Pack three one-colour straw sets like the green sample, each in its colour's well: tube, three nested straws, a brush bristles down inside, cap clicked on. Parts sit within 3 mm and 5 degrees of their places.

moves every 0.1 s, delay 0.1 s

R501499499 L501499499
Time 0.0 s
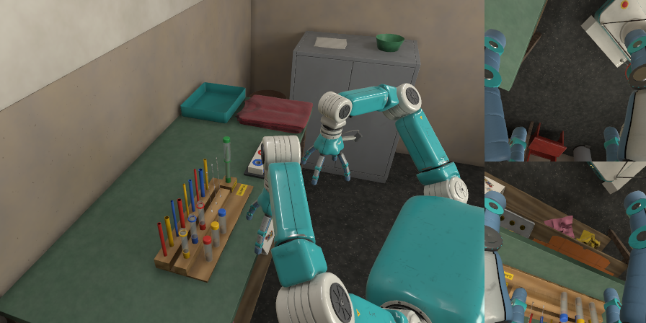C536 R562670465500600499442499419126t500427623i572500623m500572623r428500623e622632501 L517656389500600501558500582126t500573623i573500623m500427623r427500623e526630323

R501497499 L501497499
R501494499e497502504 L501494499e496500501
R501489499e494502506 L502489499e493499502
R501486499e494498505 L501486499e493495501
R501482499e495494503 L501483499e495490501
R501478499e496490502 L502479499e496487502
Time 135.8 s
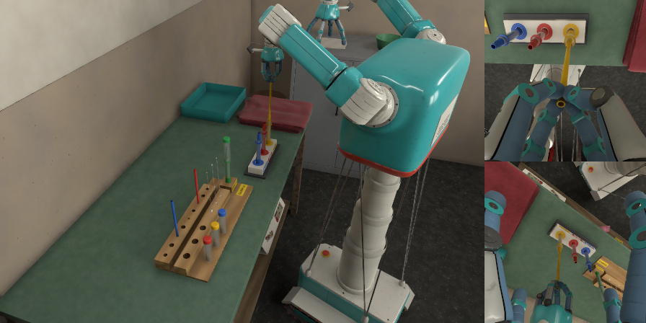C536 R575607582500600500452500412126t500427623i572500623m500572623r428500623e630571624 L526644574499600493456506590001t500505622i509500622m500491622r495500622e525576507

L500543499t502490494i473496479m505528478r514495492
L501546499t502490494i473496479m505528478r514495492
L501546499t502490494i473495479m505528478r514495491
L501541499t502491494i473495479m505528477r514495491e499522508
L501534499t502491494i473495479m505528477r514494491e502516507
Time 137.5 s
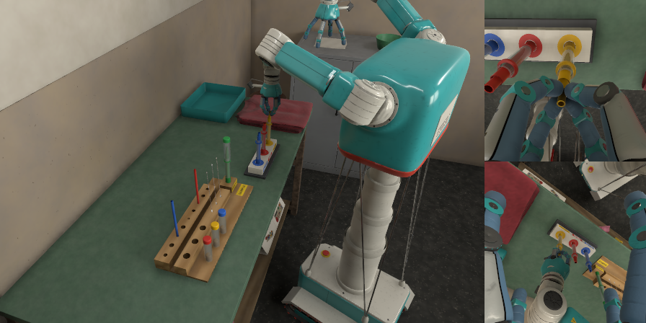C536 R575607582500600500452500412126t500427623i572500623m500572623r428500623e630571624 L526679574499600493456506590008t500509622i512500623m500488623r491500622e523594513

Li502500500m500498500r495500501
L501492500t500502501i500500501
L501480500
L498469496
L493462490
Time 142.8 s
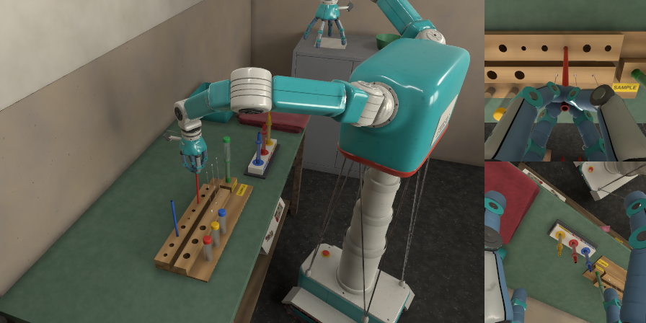C536 R574607582500600500452500412126t500427623i572500623m500572623r428500623e630572624 L459678479500600500456500590000t500504621i504500621m500491623r491500623e503591433

L501461507
L501459520i480499486m499525482r526499482
L501461533t500494496i488499492m499519488r519499488
L502467544i488499492m499519488r519499488
L504473549i488499492m499521486r521499486
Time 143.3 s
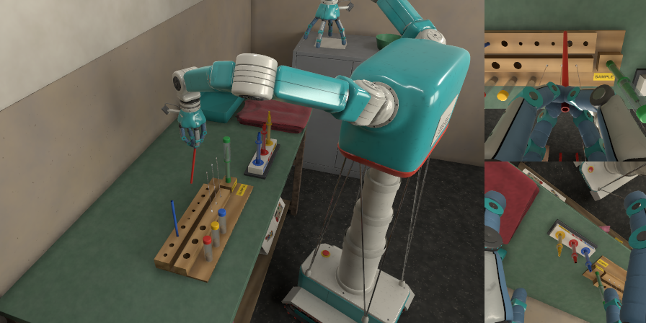C536 R575607582500600500452500412126t500427623i572500623m500572623r428500623e630572624 L459658489500600500456500590001t500505621i504500621m500491623r491500623e505583436

L510476548501500499500i487498492m498521486r521499486
L516476545503500499500i487498492m498520487r521498486e501489528
L522476541504500499500t499493496i487498492m498520486r521498486
L526476537504500499500t499493496i487498492m498521486r521498486
L530476534504500499500t499493496i487498492m498521486r521498485
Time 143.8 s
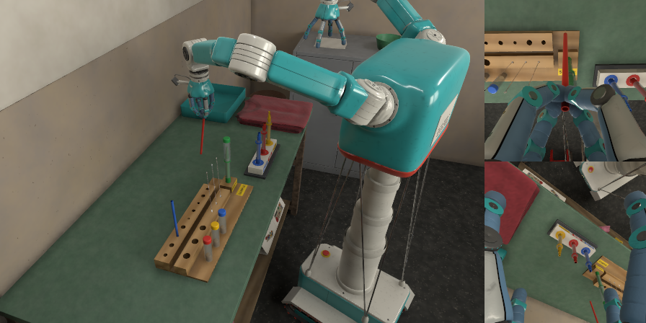C536 R575607582500600500452500412126t500427623i572500623m500572623r428500623e630572624 L466645513501600504456497590001t500505621i505500622m500491623r491500623e504578451

L533476532504500499500t499493496i487498492m498521486r522498485
L536477530504500498500t499493496i487498492m497521486r522498485
L537479529504500498500t499493496i487498492m497521486r522498485
L539480528504500499500t499493496i488498492m497521486r522498485e508485513
L540482527504500499500t499493496i488497493m497521486r522498485
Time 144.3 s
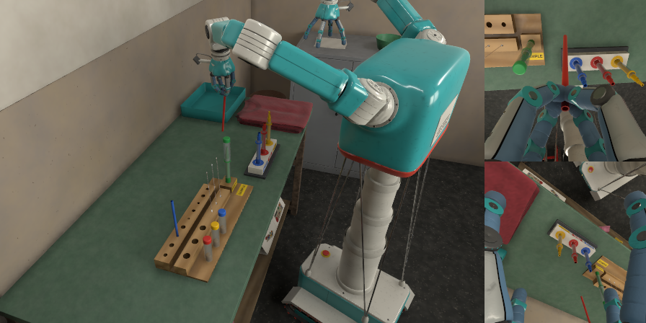C536 R575607582500600500452500412126t500427623i572500623m500572623r428500623e630572624 L484634531504599511456492589001t500505621i505500622m500491623r491500623e507572457

L543485525504500498500t499493496i488497493m497521486r522498485
L545489523503500498500t499493496i488497493m497521485r522498485
L547496520503500498500t499493497i488497493m497522486r522497485
L547503517504500499500t499493497i488497493m497522486r522497485
L537512512503500499500t499493496i488497493m497522485r523497484e505495509
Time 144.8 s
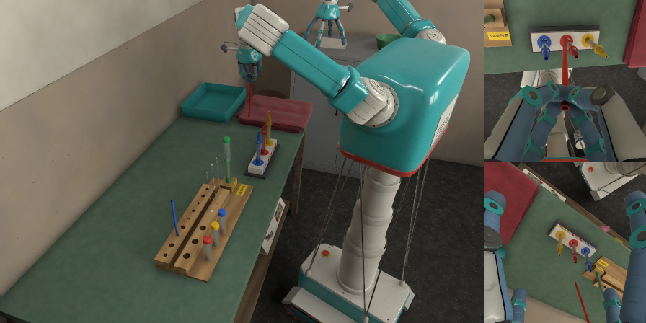C536 R575607582500600500452500412126t500427623i572500623m500572623r428500623e630571624 L508629544506598517456488589001t500505622i505500622m500491623r491500623e511565464

L524518506502500499500t499493496i488497493m497522485r523497485e502499508
L511513502t499493495i487497492m497523484r523497484
L503504500t499493495i487497492m497523483r524497483
Lt499492495i487497492m497524483r524497483
Lt499492495i486497492m497524483r525497482
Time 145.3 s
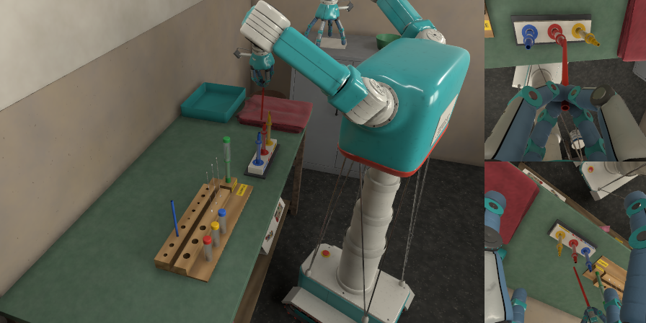C536 R574607582500600500452500412126t500427623i572500623m500572623r428500623e630571624 L516635547507598519455486588001t500505622i505500622m500491623r491500623e512564467

L502499499t499492495i486497491m497524482r525497481
L507503497t499491495i485497491m496525482r526497481
L511507495t499491495i485497491m496525482r525497482
L509505496t499491495i484497490m496524482r525497482
Lt499491494i484496490m496525482r525497482
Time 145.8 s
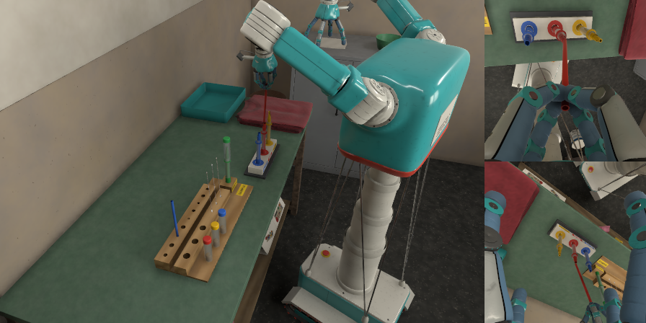C536 R575607582500600500452500412126t500427623i572500623m500572623r428500623e630571624 L519638546507598519456486588001t500505622i505500622m500491623r491500623e512564467

Lt499490494i484496489m496525481r526497481
Lt499490494i484496489m496526481r526497481
Lt499491494i484496489m496526481r526497480
L500501500t498491494i484496490m496526481r526497480
L499503501t498491494i485496490m496526481r526497480
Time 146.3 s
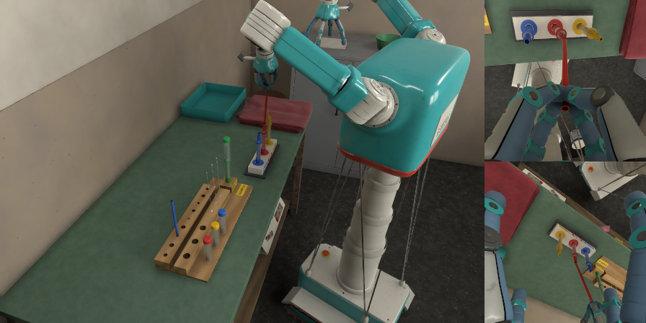C536 R575607582500600500452500412126t500427623i572500623m500572623r428500623e630571624 L519638546507598519456486588001t500505621i505500622m500491623r491500623e512564467

L499505501t498491495i485496490m496526481r526496480
L500505500t498491495i485496490m496526481r526496480
L501503499t498491495i485496490m496526480r526496480
L501501499t498491494i485496490m496526480r526496480
Lt498491494i485496490m496526480r526496480
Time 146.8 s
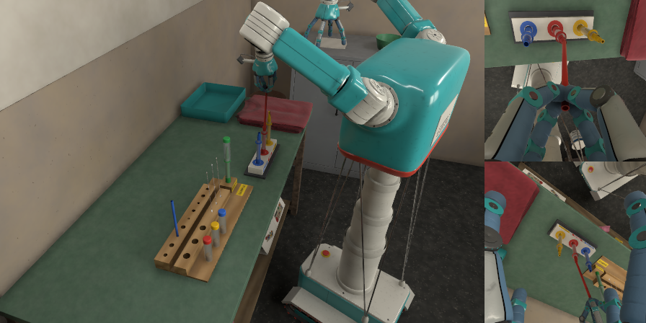C536 R575607582500600500452500412126t500427623i572500623m500572623r428500623e630571624 L519640546507598519455486588001t500505622i505500622m500491623r491500623e512565467

Lt498491494i485496490m495526480r527496479
Lt498491495i485496491m495526480r527496480
Lt498491495i485496491m495526480r527496480
Lt498491495i485496490m495527479r527496479
L501498504497500500500t498490494i484495489m495527479r528496478
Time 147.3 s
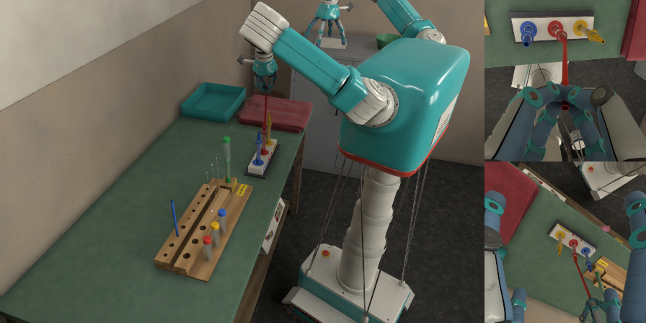C536 R575607582500600500452500412126t500427623i572500623m500572623r428500623e630571624 L519641546507598519456486588001t500505622i505500622m500491623r491500623e512565468

L501497512492500501500t498490494i484495490m495527479r528496479
L502498517489500501500t498491494i485495490m495527479r528496478
L502500518489500500500t498491494i485495490m495527478r528496478
L502504515490500500500t498491494i485495490m495527478r528496478
L502509510493500501500t498491494i485495490m495527478r528496478
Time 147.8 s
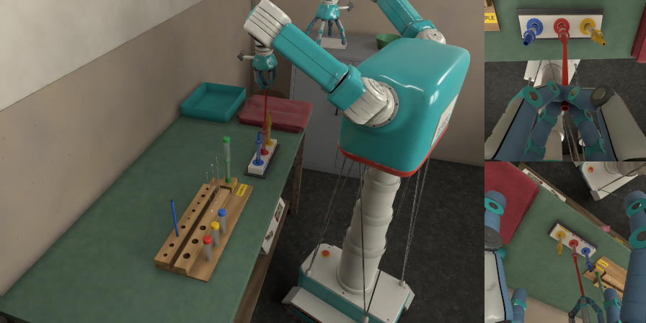C536 R575608583500600500452500412126t500427623i572500623m500572623r428500623e630571624 L519641553507600504456500590001t500505622i505500622m500491622r491500623e514567480

L502518505t498491495i485495491m495527479r528496478
L501530501499500500500t498491495i485495491m495527479r528496478
L500539499t498491495i485495491m495527479r528496478
L500544499t498491495i485495491m495527479r528496478e496518511
L501544499t498491495i485495491m495527479r528496478
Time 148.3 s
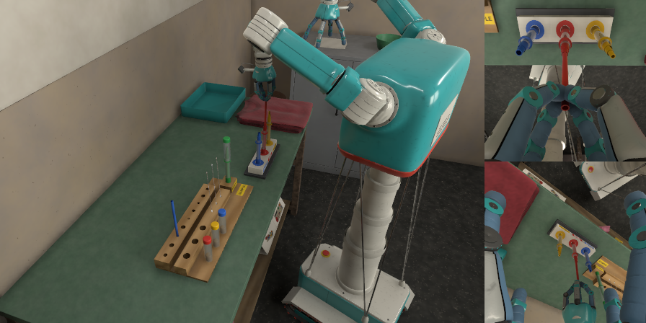C536 R575607582500600500452500412126t500427623i572500623m500572623r428500623e630571624 L519654555507600498456504589001t500505622i505500622m500491622r491500623e514574489

L502544499t498491495i485495491m495527479r528496478
L501541499t498491495i485495491m495527479r528496478
L500534499t498491495i485495491m495527479r528496478
L501521499t498491495i485495491m495527479r528496478
L501508499t498491495i486495491m494527479r528496478
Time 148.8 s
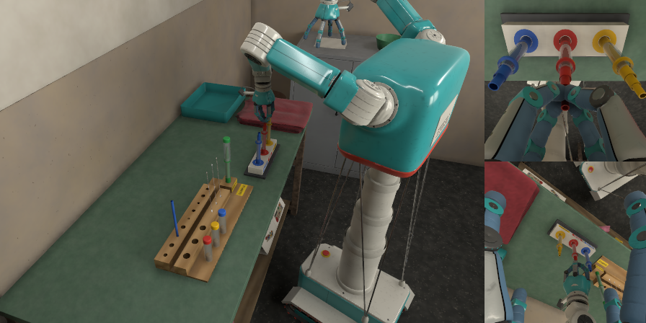C536 R574607582500600500452500412126t500427623i572500623m500572623r428500623e630572624 L519678555507600498456504589001t500505622i505500622m500491622r491500623e512585495

Lt498491495i486495491m494527479r528496478
Lt498491494i486494491m494527478r528496477
Lt498491494i486494491m494527478r528495477
Lt499496497i493497496m498515491r516498490
Lt500500501i500500501m500501500r500500501
Lt500502500i502500500m500499500r499500500
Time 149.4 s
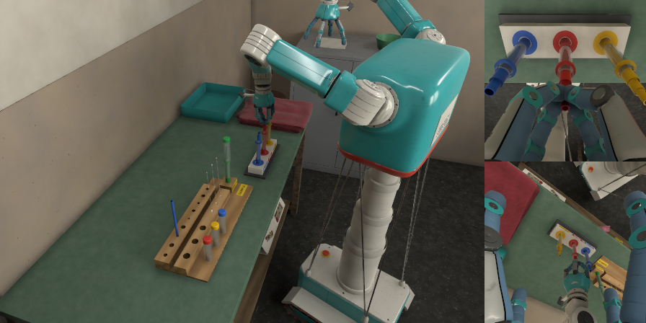C536 R575607582500600500452500412126t500427623i572500623m500572623r428500623e630572624 L519679555507600499456504589002t500506622i506500622m500491623r491500623e512586496

Lt500503500i502500500m500498500r498500500
Lt500504499i503500499m500497499r497500499
Lt500506500i507500500m500496499r496500499
Lt500505501m500495500r495500500
Lt500504501m500498501r498500500
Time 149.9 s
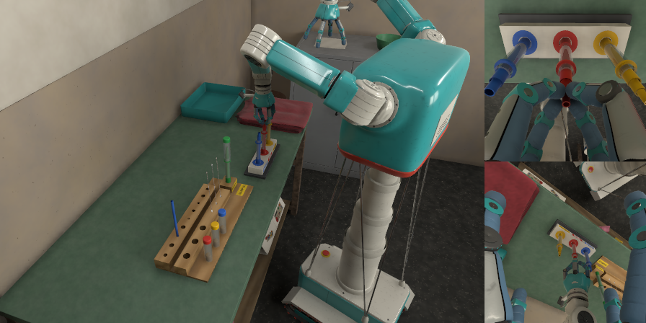C536 R575607582500600500452500412126t500427623i572500623m500572623r428500623e630572624 L519679555507600499456504589012t500511622i510500622m500486622r486500623e512586496

L501492500
L501481500m500501500
L497472494
L490469484
L483473473
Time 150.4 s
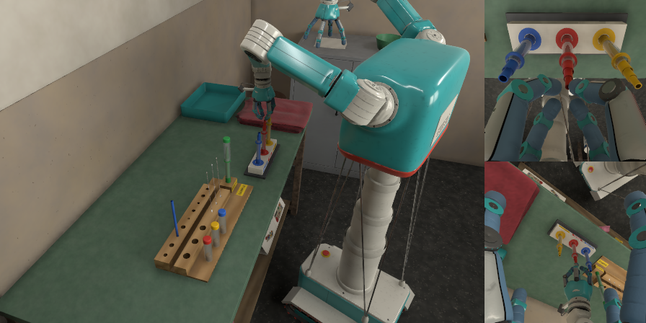C536 R575607583500600500452500412126t500427623i572500623m500572623r428500623e630572624 L519672555507600499456504589016t500514623i514500623m500485623r485500623e512582493

L476481463
L472489457e489489459
L471492455
L471494455
L471495454500500501500
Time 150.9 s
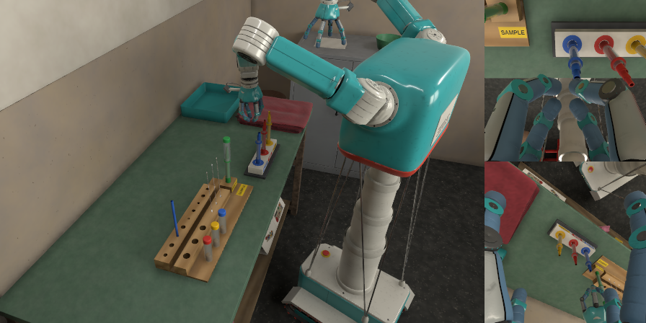C536 R575607582500600500452500412126t500427623i572500623m500572623r428500623e630571624 L505663533507600499455504589016t500514623i514500623m500485623r485500623e507575473

L471495454
L472495455
L472496455500500501500e501502461
L472497455e502506460
L472496455500501501500e502512459
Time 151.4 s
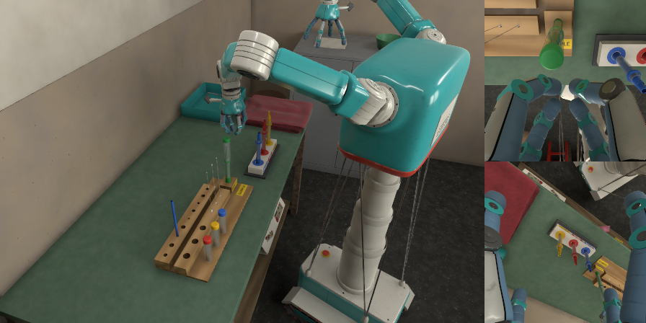C536 R575608582500600500452500412126t500427623i572500623m500572623r428500623e630571624 L489662508505600500456503590016t500514623i514500623m500485623r485500623e505576449

L471496455
L471497454500500501500
L471498455
L472498455500500501500
L471498455
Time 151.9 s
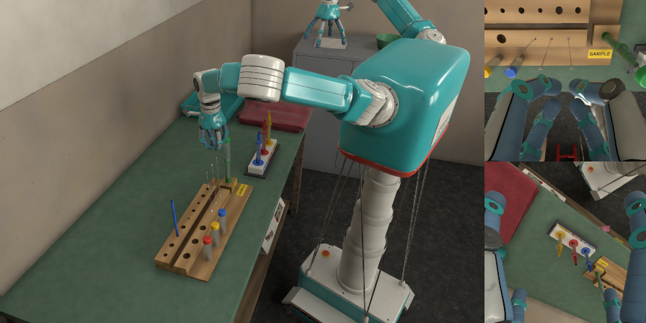C536 R575607582500600500452500412126t500427623i572500623m500572623r428500623e630572624 L475661486504600500456502590016t500514623i514500623m500485623r485500623e508581429

L471500455500500501500
L471501456500500502500
L471503455
L471504455
L472508456500500501500
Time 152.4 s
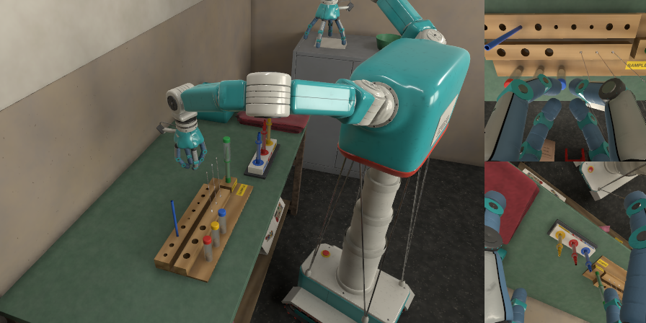C536 R575607582500600500452500412126t500427623i572500623m500572623r428500623e630572624 L458662459502600500456501590016t500514623i514500623m500485623r485500623e512586418

L472512457
L477516464
L484520475500500502500
L491517487
L497508494
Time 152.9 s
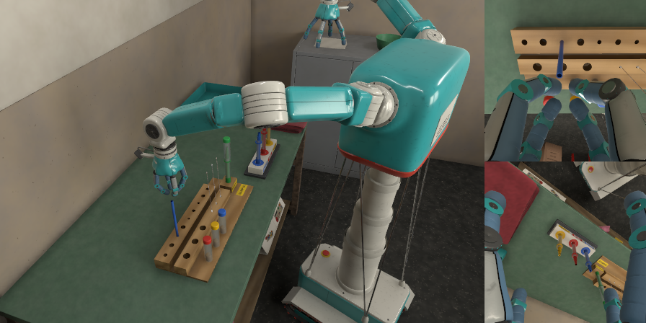C536 R574607582500600500452500412126t500427623i572500623m500572623r428500623e630572624 L446671441500600500456500590016t500514623i514500623m500485623r485500623e510591418

hold
hold
hold
hold
L501508500
L501517500
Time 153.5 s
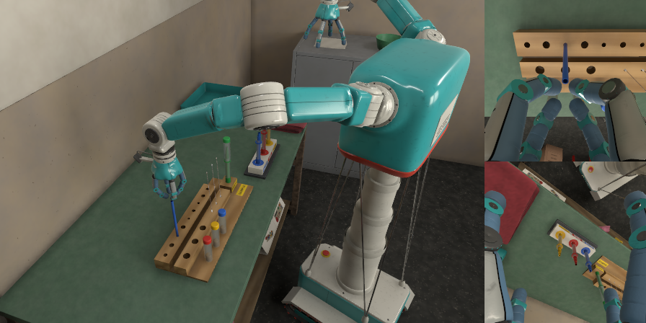C536 R575607582500600500452500412126t500427623i572500623m500572623r428500623e630572624 L446672440500600500456500590016t500514623i514500623m500485623r485500623e510592418

L501520500
L501517500
L501510499
hold
hold
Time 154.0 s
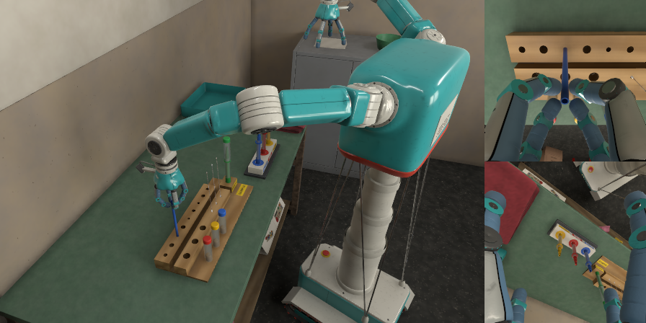C536 R575607582500600500452500412126t500427623i572500623m500572623r428500623e630572624 L446681440500600500456500590016t500514623i514500623m500485623r485500623e508596420

hold
Lt500495500i496500500m500505500r505500500
hold
Li496500500
Lt500495500i495500500m500505500r505500500
Lm500505500r505500500
Lt500501500i495500500m500501500r505500500
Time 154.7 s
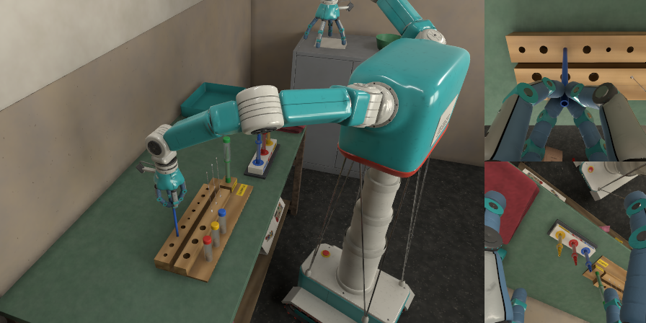C536 R575607582500600500452500412126t500427623i572500623m500572623r428500623e630572624 L446681441500600500456500590006t500509623i510500623m500490624r490500623e508596420

Lt500497498i495500498m500506497r505500498
Lt500489494i486500491m500515491r514500491
Lt500483490i477500484m500523484r522500484
Lt500482488i475500481m500526481r524500481
L500492500r523500483
L500481500t500485490i475500481r521500484
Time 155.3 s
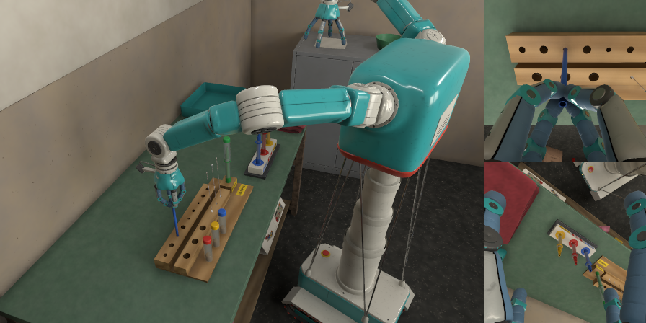C536 R575607582500600500452500412126t500427623i572500623m500572623r428500623e630572624 L446681440500600500456500590001t500505622i508500623m500491623r494500622e508596420

L502470501t500487491r519500486
L505465501e507486493
L513462504
L524460507r518499487
L535462511t500490494i478499485m501523484r515499491
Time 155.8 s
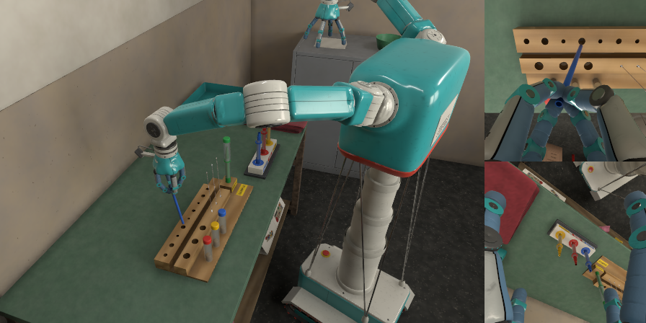C536 R574607582500600500452500412126t500427623i572500623m500572623r428500623e630571624 L448667442500600500456500590000t500504621i509500623m500491623r496500621e512590415

L541465513t500492495i480499486m501521486r512499493
L542468516500500499500t501490494i476499483m501524484r514499491
L542470520t501488492i474499480m502527480r517499488
L539474524501500499500i473499479m502528478r518499487
L536476528502500499500t501487492i473499480m502528479r518498488
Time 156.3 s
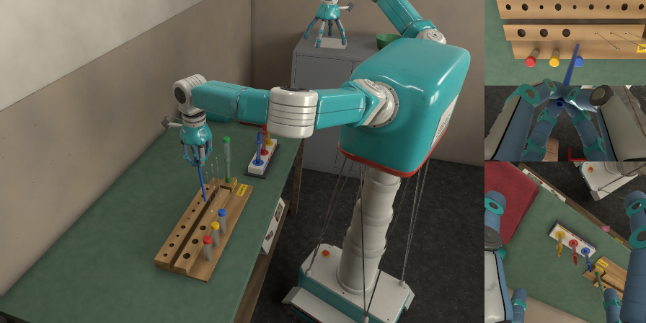C536 R575607582500600500452500412126t500427623i572500623m500572623r428500623e630571624 L469649450500600500456500590001t500505621i509500623m500490624r495500621e523588403

L532478532503500498500t501488492i474498481m502527480r518498488
L528480536503500498500t501488492i474498481m502527480r517498488
L525482539503500498500t501488492i474498480m502527480r517498488
L522484542504500498500t501488492i474498480m503527479r517498488
L520486543504500498500t501488492i474498480m503527479r517498488e488485521
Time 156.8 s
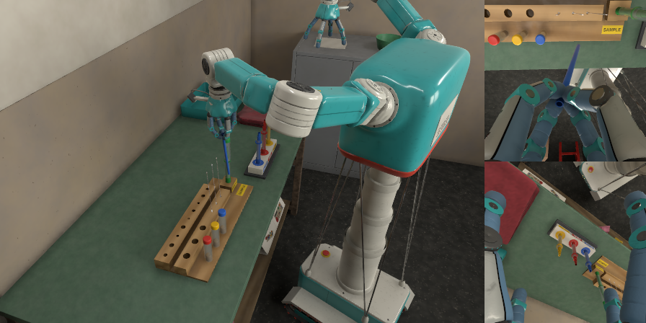C536 R575607582500600500452500412126t500427623i572500623m500572623r428500623e630571624 L485638468502600505456497590000t500504621i509500623m500491623r495500621e523585404

L519487544503500499500t501488492i474498480m503527479r517497488
L518488544503500499500t501488493i474497480m503528480r517497489
L518490544504500499500t501488493i473497480m503528480r517497489
L518490544504500499500t501488492i473497479m503528479r516497489
L519491544503500498500t501488492i473497480m503528479r516497489e491484533
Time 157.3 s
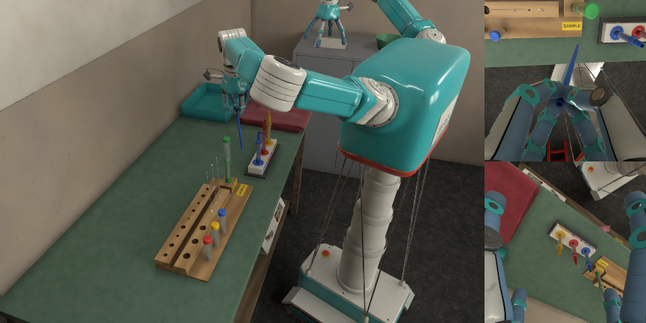C536 R575607582500600500452500412126t500427623i572500623m500572623r428500623e630571624 L494632490504599510456493589000t500504622i509500623m500491623r495500621e516578418

L519492544503500499500t501488492i473497479m503528478r516497489
L520493545504500499500t501489492i473497479m504528478r516497489
L520497544504500499500t501489492i473497479m504528478r516497489
L520502543504500499500t501489493i473497479m504528479r516497490
L518510537503500499500t501489493i473497479m504528479r515496490
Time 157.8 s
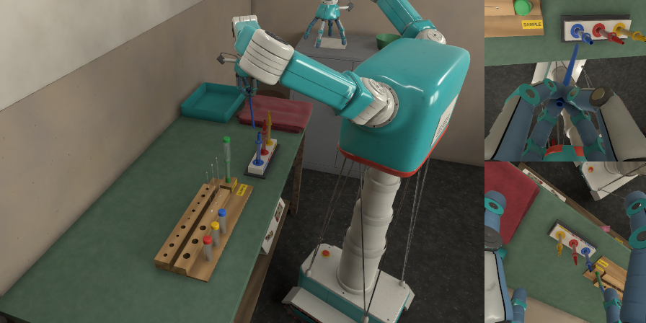C536 R575607582500600500452500412126t500427623i572500623m500572623r428500623e630572624 L504629517506598517456488589000t500504621i509500623m500491623r495500621e511571436

L513517526502500499500t501489493i473497479m504528478r515496490e496499525
L508516514t502489493i473497479m504528478r515496490
Lt502489493i473497479m504528478r515496490
L501501499t502489493i473497478m504528478r515496490
Lt502489493i473497478m504528478r515496490
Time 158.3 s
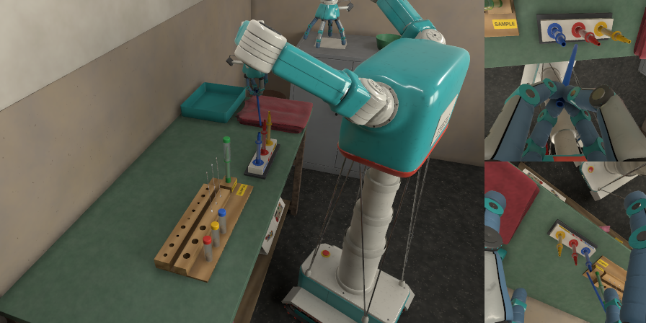C536 R574607582500600500452500412126t500427623i572500623m500572623r428500623e630572624 L510635529507598519456486589001t500505622i509500623m500491623r495500621e509570448

Lt502489494i473497479m504528478r515496491
L501499500498500501500t502490494i473497479m504528478r515496491
L502501500495500502500t502489494i473496479m504529478r514496491
L502503501492500503500t502489493i473496479m504528478r515496490
L502504501491500504500t502489493i473496479m504528478r515496491
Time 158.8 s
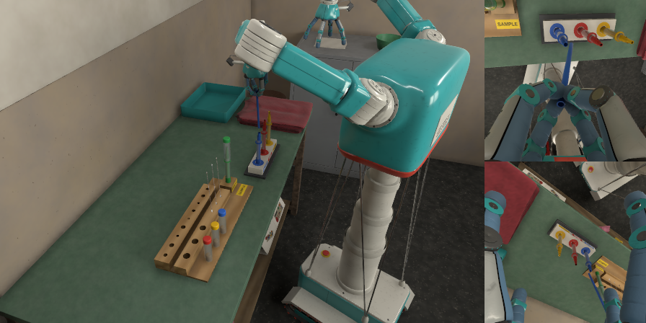C536 R575607582500600500452500412126t500427623i572500623m500572623r428500623e630572624 L510636529506598516456488589001t500505622i508500623m500491623r495500622e509570450

L503503501493500503500t502489493i473496479m504529478r515496491
Lt502489493i473496479m504529478r514496491
Lt502490493i473496478m505529477r514495490
Lt502490493i473496478m505529477r514495490
Lt502490493i473496478m505529477r514495491
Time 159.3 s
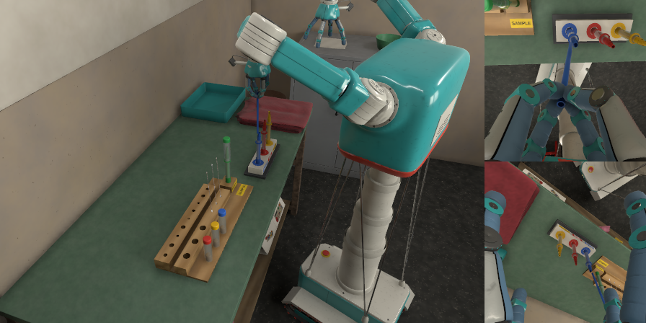C536 R575607582500600500452500412126t500427623i572500623m500572623r428500623e630572624 L511638529502600507456495590001t500505622i508500623m500491623r495500622e509568455

L502498502t502490494i473496479m505529478r514495492
L505497506t502490494i473496478m505529477r513495492
L506496506t502490494i473496479m505529477r514495492
L504497503t502490494i473496479m505529477r514495492
Lt502490494i473496479m505529477r514495492
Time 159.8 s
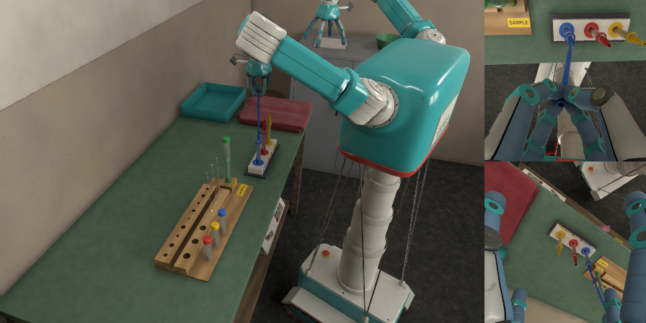C536 R575607582500600500452500412126t500427623i572500623m500572623r428500623e630572624 L512637531502600507456495590001t500505622i508500622m500491623r494500622e509568457

L501499499t502490494i473496478m505529477r514495491
Lt502490494i473496478m505529477r514495491
Lt502490494i473496478m505529476r514495491
Lt502490495i473496479m505529477r513495492
L502500500t502490495i473496479m505529477r513495492
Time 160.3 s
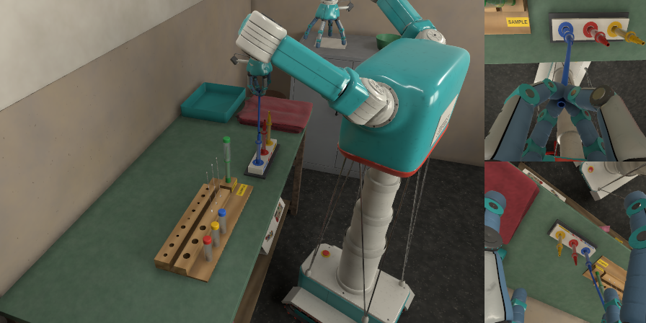C536 R575607582500600500452500412126t500427623i572500623m500572623r428500623e630572624 L512637532502600507456495590001t500505622i508500622m500491623r494500622e509568458

L504501500t502490494i473496478m505529477r513495492
L504501500t502490494i473496479m505529477r513495492
L502501500t502490493i473496478m505529477r513495492
L501504500t502490493i473496478m505529476r513494492
L500506500t502490493i473495478m505529476r513494492
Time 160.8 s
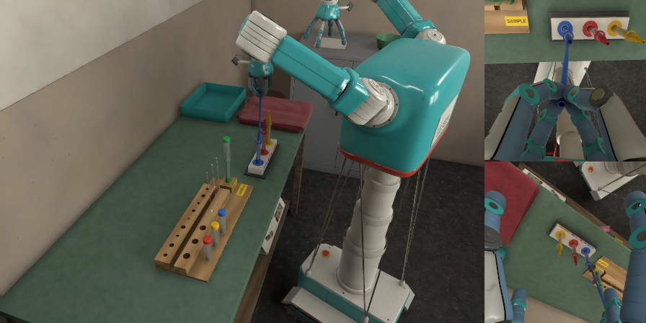C536 R575607582500600500452500412126t500427623i572500623m500572623r428500623e630572624 L513638532502600507456495590001t500505622i508500622m500491623r494500622e509568458

Lt502491494i473495478m505529476r513494492
Lt502491495i473495479m505529477r512494493
L501501499t502491495i473495479m505529477r512494493
Lt502491495i473495478m505529476r512494492
L500500499t502491495i473495479m506529476r512494493
L500495500t502491495i473495479m505529476r512494493
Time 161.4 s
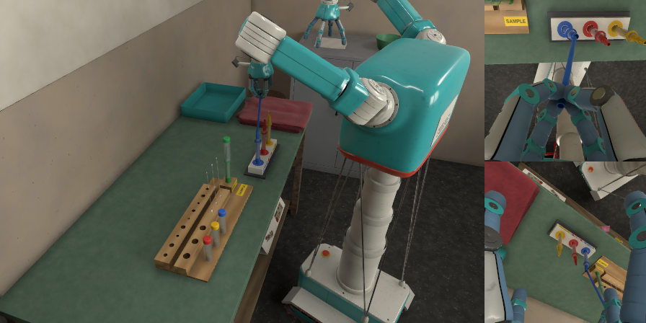C536 R575607582500600500452500412126t500427623i572500623m500572623r428500623e630572624 L514639532502600507456495590001t500505622i508500622m500491623r494500622e509568458

L500490500t502491495i473495479m505529476r512494493
L501491500t502491495i473495479m505529477r512494493
Lt502490494i473495478m505529476r513494492
Lt502490494i473495479m505529476r513494492
Lt502490494i473495479m505529476r513494492
